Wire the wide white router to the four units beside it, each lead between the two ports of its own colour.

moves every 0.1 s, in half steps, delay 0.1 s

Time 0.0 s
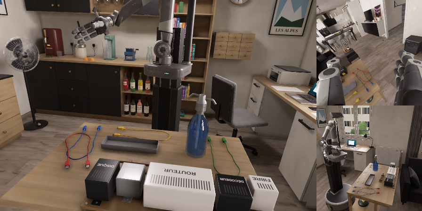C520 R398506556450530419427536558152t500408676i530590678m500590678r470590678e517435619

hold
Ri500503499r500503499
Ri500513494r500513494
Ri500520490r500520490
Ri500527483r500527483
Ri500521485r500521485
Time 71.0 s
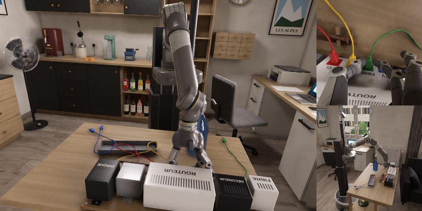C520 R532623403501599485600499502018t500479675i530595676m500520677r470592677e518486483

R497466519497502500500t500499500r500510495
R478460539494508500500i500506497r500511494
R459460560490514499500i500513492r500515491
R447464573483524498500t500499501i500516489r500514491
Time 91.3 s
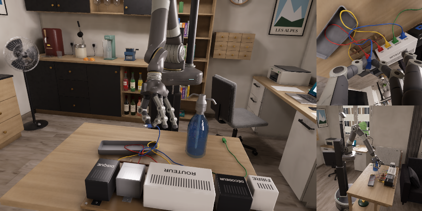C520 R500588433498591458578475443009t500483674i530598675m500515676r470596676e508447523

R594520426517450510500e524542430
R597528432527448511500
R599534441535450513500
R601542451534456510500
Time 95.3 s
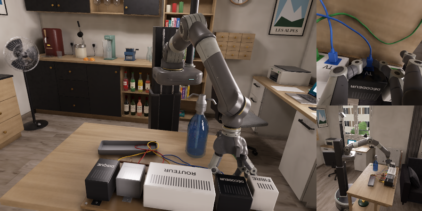C520 R569624396503599486600497505009t500482674i530594677m500515676r470596675e538496478

hold
R500496470
hold
hold
hold
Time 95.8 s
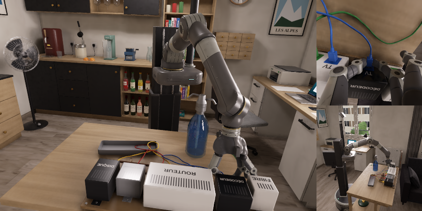C520 R569624396503599485600497506009t500482674i530594677m500515676r470596675e538495479

hold
R500496479
R502496486t500529485m500457473
R502496491t500510496m500483493r500499500
R504496493t500499500m500500501r500499500
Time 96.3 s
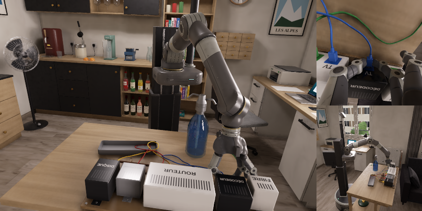C520 R569624396503599485600498506010t500482674i530594677m500515676r470596675e538494479

R504498493t500498500m500501500r500501500
R504498496t500498500m500503500r500501500
R508496518503516503500t500497499m500503499
R512496540504522504500t500501500i500509496m500501500r500507497
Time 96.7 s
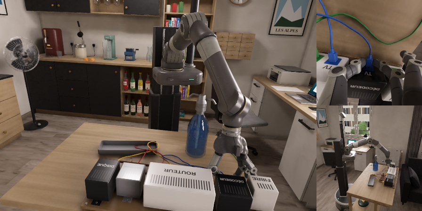C520 R569624397502599485600498503016t500479675i530594677m500518677r470596675e539494479

R510502533r500510495
R503508514501506501500m500499500r500507496
Rt500502500r500503498
Rt500502500
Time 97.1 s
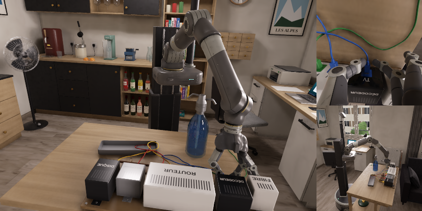C520 R571624403499599486600500495016t500479675i530603673m500519677r470604671e543491481

R500498500
Rt500498501i500522484m500499501r500520486
R499500499t500497501m500498501
Rm500497501
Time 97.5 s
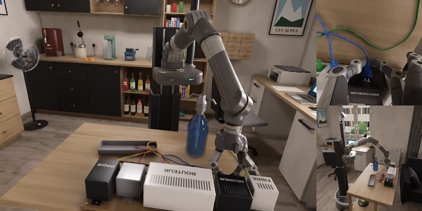C520 R570624403499599487600500495016t500479675i530615665m500518677r470615664e543491481

Rm500496500
Rm500495500
Rm500495500
Rm500496500
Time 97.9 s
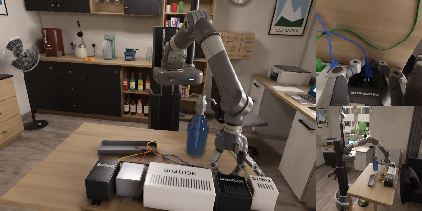C520 R570624402499599487600500495013t500477676i530624657m500513678r470624657e543491481

Rm500495500
Rm500495500
Rt500510497i500498502m500487494r500498502
Rt500522491i500494505m500470482r500493506
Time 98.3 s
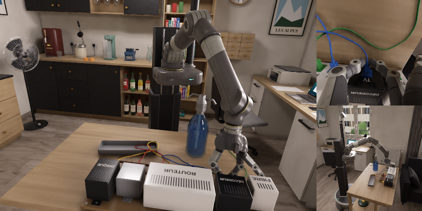C520 R570624402499599487600500495008t500477676i530625657m500508678r470624657e543491481

Ri500493506m500473483
Ri500492506m500475485r500492506
Rt500518493i500492506m500475486r500492506
Ri500492506r500492506
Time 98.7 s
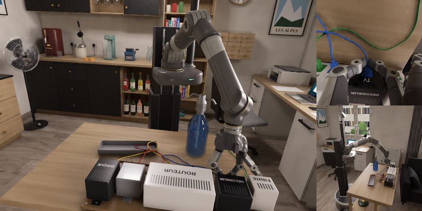C520 R570624403499599487600500495001t500481675i530616664m500505676r470616664e543491481

Ri500492505r500492505
Rt500520491i500492505m500472483r500492505
Rt500526488i500492505m500464476r500492505
R498498493t500530484i500492505m500459470r500492505
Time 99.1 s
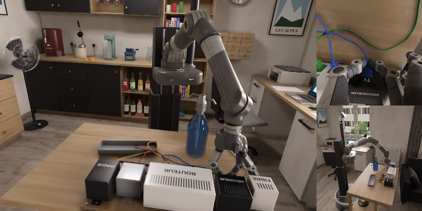C520 R570624403499599487600500495001t500481675i530606671m500505676r470606671e543491481

R498498485t500533482m500455465r500494503
R496498480t500536479m500450459
R496498478t500538477m500449456r500498501
R497496473r500497501
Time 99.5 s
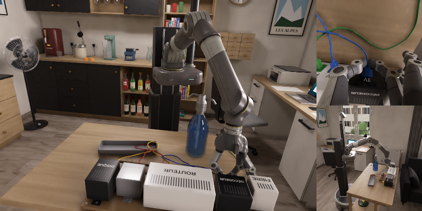C520 R570624402499599488600500494000t500482674i530600675m500505676r470599675e543492481

R496496469
R496496466
R494494462r500498501
R491496462
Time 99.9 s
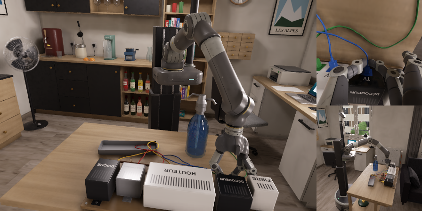C520 R571625401499599489600500494000t500483674i530599675m500506676r470596676e543494480

R491494459
R490494458
hold
hold
R493494478
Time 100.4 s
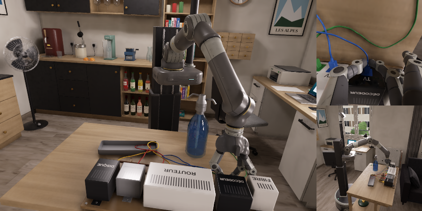C520 R571625401499599489600500493000t500483674i530599675m500506676r470594677e543495479

R495494493
R496496499
R496494502
R496496499499498501500
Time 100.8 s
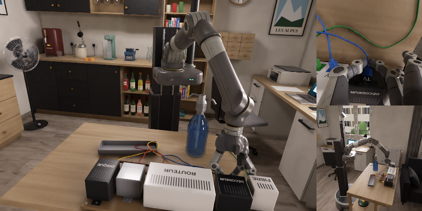C520 R571625401500599487600500494000t500483674i530599675m500506676r470594677e543492480

R496496496t500536478m500449457r500501499
R497496494t500527486i500506496m500462472r500508496
Rt500507497i500514492m500492493r500519490
Rt500492501i500522485m500516501r500520488
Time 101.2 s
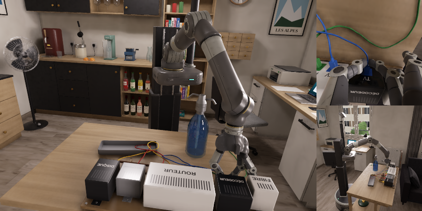C520 R571624401499599487600500494000t500483674i530601674m500506676r470596676e543492480

Rt500489502i500517487m500519502r500516489
Rt500488502m500520503r500512490
Rt500491502i500505496m500509502r500510492
R499502501t500498501i500505496m500502501
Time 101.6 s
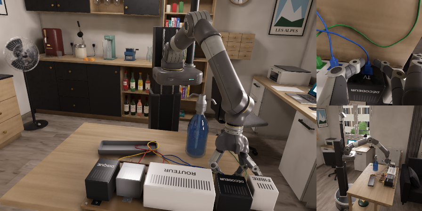C520 R570624400499599486600500494026t500474675i530619662m500524678r470618662e543492481

R499500501t500501500i500505496
R501496501
R504490501t500504500m500496500
R506478508t500509497i500499500m500486495r500498501
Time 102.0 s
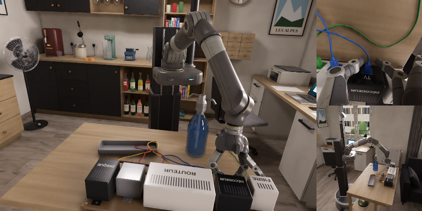C520 R570624401499599486600500495031t500472676i530624658m500526679r470625657e543492481

R508466518499504499500t500503500i500500499m500497500r500499500
R526458531491516495500t500510497i500498502m500486495r500498502
R542460543483532490500t500498501i500502499m500505502r500502499
R550464549475546480500
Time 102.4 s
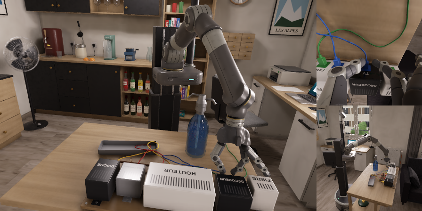C520 R573617404500599483599498489015t500478675i530623658m500517676r470624658e544484485

R550470549475556471500
R549472547478562464500t500498501m500503501
R549474547485564460500
R549476550497566462500
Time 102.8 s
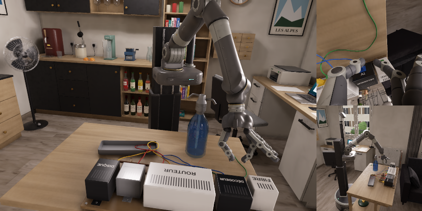C520 R585610414509593464584474453022t500476676i530625657m500522678r470624658e555470498

R547480556505566464500
R544484562513566465500
R536490565515566465500
R526496570515566468500
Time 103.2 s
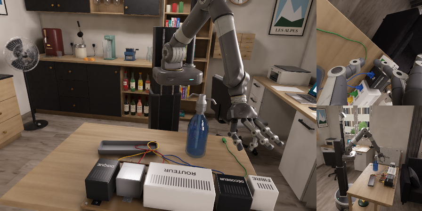C520 R595605427515590459540457419023t500476676i530625657m500522678r470624658e562463509

R519504574517566469500
R516508574518566468500
R511510575518568468500
R511510572518568471500
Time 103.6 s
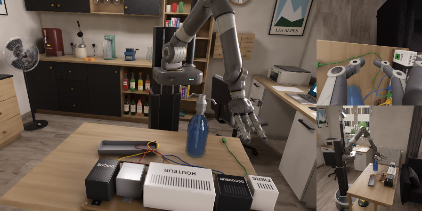C520 R600606443517591462484465408023t500476676i530625657m500522678r470624658e565459516

R512512573521566473500
R513512569527562479500
R511510562532560486500
R507512558535556494500e562508545
